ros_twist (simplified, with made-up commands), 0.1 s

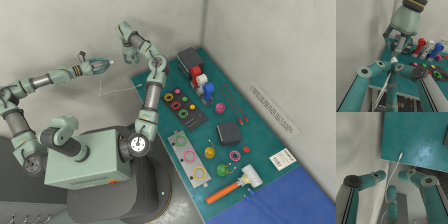R 637 -208 246, 11 5 -99, -99 7 -11, 27, tips 0 -22 147, 18 11 146, -19 11 147. L 587 -65 312, 38 -88 -27, -61 -46 64, 2, tips 0 6 146, 7 -5 147, -10 -7 146. Base. Camera -231 -355 1116, 47 -1 -88, -17 -98 -8

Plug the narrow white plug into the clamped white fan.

right_twist: {linear: {x: -0.019, y: 0.035, z: -0.173}, angular: {x: -0.22, y: 0.18, z: 0.87}}
right_gripper: {position: 0.027}
right_thumb: {thumb_x: 0.000, thumb_y: 0.000, thumb_z: 0.000}
right_index: {index_x: 0.000, index_y: 0.000, index_z: 0.000}
right_middle: {middle_x: 0.000, middle_y: 0.000, middle_z: 0.000}
left_twist: {linear: {x: -0.003, y: 0.024, z: -0.003}, angular: {x: 0.00, y: 0.00, z: 0.00}}
left_gripper: {position: 0.000}
left_thumb: {thumb_x: 0.000, thumb_y: 0.000, thumb_z: 0.000}
left_index: {index_x: 0.000, index_y: 0.000, index_z: 0.000}
left_middle: {middle_x: 0.000, middle_y: 0.000, middle_z: 0.000}
cmd_vel: {linear: {x: 0.000, y: 0.000}, angular: {z: 0.00}}
